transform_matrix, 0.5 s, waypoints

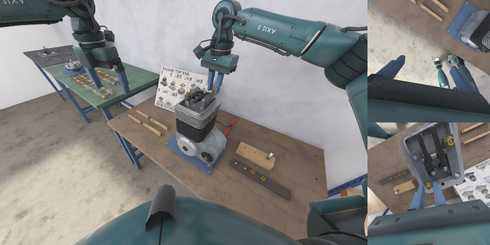R 523 -177 359, 0 1 -100, 80 60 0, 21. L 525 183 386, 0 0 -100, -46 -89 0, 110. Base. Head -7 43. Camera 112 -11 581, 73 -9 -68, -13 -99 0
right matrix: -0.598 0.801 -0.001 0.523 0.801 0.598 0.006 -0.177 0.005 0.002 -1.000 0.359; gripper: 0.021
left matrix: 0.889 -0.459 0.004 0.525 -0.459 -0.889 -0.001 0.183 0.004 -0.001 -1.000 0.386; gripper: 0.110
base: 0.000 0.000 0.000
head: -0.127 0.749

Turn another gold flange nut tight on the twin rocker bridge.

right matrix: -0.969 -0.246 -0.005 0.524 -0.246 0.969 0.000 -0.177 0.004 0.001 -1.000 0.359
head: -0.124 0.749
